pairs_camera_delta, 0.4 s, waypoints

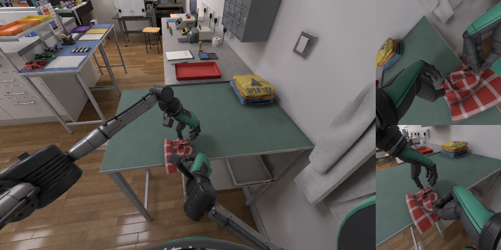R -7 134 547, -49 19 85, 67 -54 51, 0, tips 13 41 125, 22 50 126, 5 53 128, -13 47 122, -28 49 109. L -6 48 619, -14 69 71, -98 -1 -19, 28, tips 15 -26 125, 21 -68 125, 4 -68 125, -12 -68 122, -28 -68 109. Base. Head -8 45. Camera 1423, 0 -69 -73

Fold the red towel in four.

R: position x=+0 y=+0 z=+0 thumb thumb_x=+6 thumb_y=+30 thumb_z=-14 index index_x=-3 index_y=-18 index_z=-8 middle middle_x=+0 middle_y=-14 middle_z=-7 ring ring_x=+0 ring_y=+0 ring_z=+0 little little_x=+0 little_y=+0 little_z=+0 | L: position x=+12 y=-28 z=-7 rotation rx=+0.0 ry=+0.1 rz=+0.0 grip=+6 thumb thumb_x=+0 thumb_y=+4 thumb_z=+0 index index_x=+0 index_y=-3 index_z=+0 middle middle_x=+0 middle_y=-3 middle_z=+0 ring ring_x=+0 ring_y=-4 ring_z=+0 little little_x=+1 little_y=-6 little_z=+0 | base forward=+0 left=+0 turn_left=+0.0
